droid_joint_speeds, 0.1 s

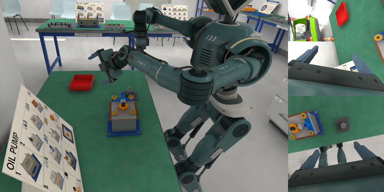R joints 101 41 -86 114 -78 96 -106, 393 -139 262, 0 0 -100, 0 -100 0, 110. L joints 92 36 -91 98 64 -37 -59, 598 19 275, 61 -57 -54, -38 39 -84, 110. Torso joints 387. Base. Camera 526 830 638, -15 -84 -52, -99 14 4

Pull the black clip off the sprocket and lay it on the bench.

[0.00, 0.00, 0.00, 0.00, 0.00, 0.00, 0.00, 0.00, 0.15, -0.27, -0.02, -0.29, 0.69, -1.00, 0.48, 0.00, -0.002, 0.000, 0.000, 0.00]
